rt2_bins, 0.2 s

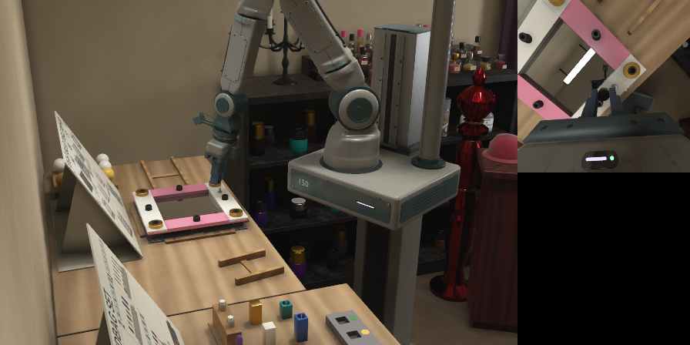R 280 -288 87, 8 -20 -98, -93 -37 0, 20. Base. Camera 1373 959 760, -66 -65 -37, -70 71 0

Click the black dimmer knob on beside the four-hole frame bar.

0 119 119 127 128 128 132 255 128 128 128
